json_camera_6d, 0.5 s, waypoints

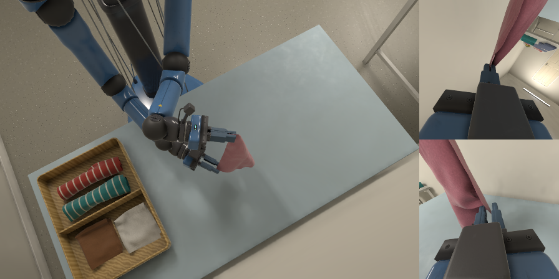R 30 105 1184, 89 45 -8, -46 85 -26, 15. L 64 -9 941, 99 12 7, 6 -84 54, 2. Base. Camera 1318, -4 -31 -95
{"right": {"position": [0.030, 0.105, 1.184], "rotation": [0.048, -0.268, -0.962, -0.456, 0.851, -0.259], "gripper": 0.015}, "left": {"position": [0.064, -0.009, 0.941], "rotation": [-0.118, 0.534, 0.837, 0.062, -0.837, 0.543], "gripper": 0.002}, "base": [0.000, 0.000, 0.000]}

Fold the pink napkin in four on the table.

{"right": {"position": [0.029, 0.105, 1.182], "rotation": [0.048, -0.268, -0.962, -0.456, 0.851, -0.259], "gripper": 0.005}, "left": {"position": [0.064, -0.009, 0.941], "rotation": [-0.117, 0.535, 0.837, 0.061, -0.837, 0.543], "gripper": 0.000}, "base": [0.000, 0.000, 0.000]}
